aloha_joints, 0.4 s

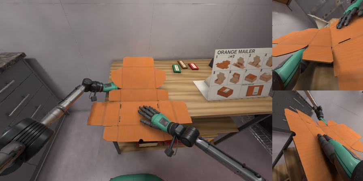R joints -6 48 -28 119 35 -21 -4, 403 -109 730, 30 26 -92, 69 61 40, 33, tips 56 104 74, 26 146 94, 3 157 97, -19 147 92, -40 124 84. L joints 55 19 -44 45 104 -59 -85, 619 71 753, 11 -38 -92, -25 88 -40, 30, tips 55 -104 75, 27 -144 97, 5 -153 102, -17 -145 97, -40 -121 88. Torso joints 233. Base. Head -4 38. Camera 144 -5 1286, 69 -5 -72, -7 -100 1
[0.960, 0.328, -0.762, 0.782, 1.821, -1.024, -1.483, 0.31, 0.055, -0.104, 0.075, 0.027, -0.144, 0.097, 0.005, -0.153, 0.102, -0.017, -0.145, 0.097, -0.040, -0.121, 0.088, -0.097, 0.830, -0.486, 2.075, 0.617, -0.359, -0.071, 0.34, 0.056, 0.104, 0.074, 0.026, 0.146, 0.094, 0.003, 0.157, 0.097, -0.019, 0.147, 0.092, -0.040, 0.124, 0.084, 0.233, 0.000, 0.000, 0.000, -0.069, 0.664]

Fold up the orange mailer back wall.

[1.070, 0.292, -0.781, 0.774, 1.791, -1.127, -1.410, 0.31, 0.056, -0.104, 0.074, 0.027, -0.144, 0.097, 0.005, -0.153, 0.102, -0.018, -0.145, 0.097, -0.040, -0.123, 0.085, -0.068, 0.831, -0.511, 2.060, 0.639, -0.411, -0.071, 0.18, 0.055, 0.105, 0.074, 0.028, 0.141, 0.100, 0.005, 0.147, 0.109, -0.018, 0.144, 0.098, -0.040, 0.124, 0.082, 0.233, 0.000, 0.000, 0.000, -0.068, 0.664]
